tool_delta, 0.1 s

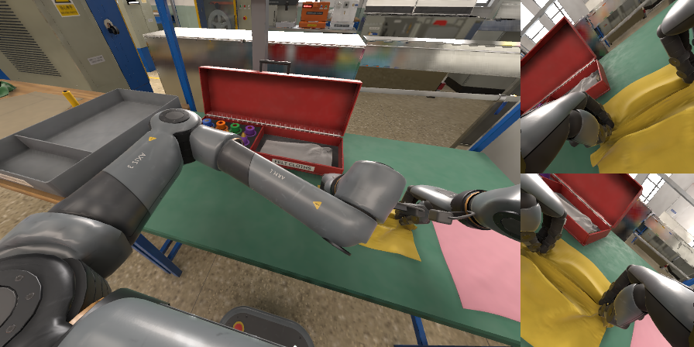R 358 388 224, -1 100 0, 17 0 99, 0, tips 18 38 123, 24 52 125, 6 49 125, -14 43 57. L 193 394 263, 0 100 0, -15 0 -99, 0, tips 16 -52 120, 25 -60 124, 6 -56 121, -14 -43 56. Base. Head 14 46. Camera 419, 0 72 70, 100 0 0

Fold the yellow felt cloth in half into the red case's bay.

R500501494t505537480i498477489m500481487r500500500 L500500491500500500500t506472482i498520492m500510495r500500500 B500500500
